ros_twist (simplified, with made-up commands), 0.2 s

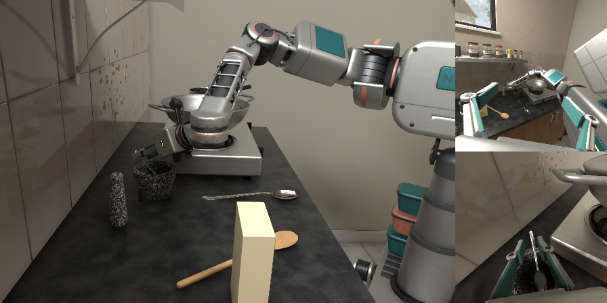R 557 -727 99, -9 -86 -50, -99 11 0, 32. L 329 90 503, 9 -99 -7, -99 -8 -12, 144. Camera 1189 -79 429, -81 -49 -33, -54 84 6

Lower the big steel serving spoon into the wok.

right_twist: {linear: {x: -0.017, y: 0.048, z: 0.055}, angular: {x: 0.17, y: -0.03, z: 0.21}}
right_gripper: {position: 0.032}
left_twist: {linear: {x: 0.000, y: 0.000, z: 0.000}, angular: {x: 0.00, y: 0.00, z: 0.00}}
left_gripper: {position: 0.144}
